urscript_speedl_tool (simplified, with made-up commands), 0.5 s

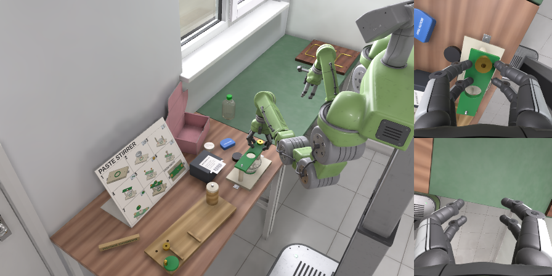R 501 1006 1491, -7 94 33, 28 -30 91, 66, tips 19 -41 147, 18 41 147, -18 41 147, -18 -41 146. L 247 1146 1240, 0 100 0, 95 0 -31, 39, tips 19 27 147, 18 -27 147, -18 -26 147, -18 26 147. Base. Camera 1275, 0 67 75, 100 0 0

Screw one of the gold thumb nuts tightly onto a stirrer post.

right: speedl(in_tool([0.000, 0.000, 0.000, 0.00, 0.00, 0.00]), a=5)
right: rq_move(121)
right: set_thumb([0.000, 0.000, 0.000])
right: set_index([0.000, 0.000, 0.000])
right: set_middle([0.000, 0.000, 0.000])
right: set_ring([0.000, 0.000, 0.000])
left: speedl(in_tool([0.010, 0.022, -0.002, -0.01, 0.00, -1.26]), a=5)
left: rq_move(176)
left: set_thumb([0.000, 0.000, 0.000])
left: set_index([0.000, 0.000, 0.000])
left: set_middle([0.000, 0.000, 0.000])
left: set_ring([0.000, 0.000, 0.000])
set_base([0.000, 0.000, 0.000])
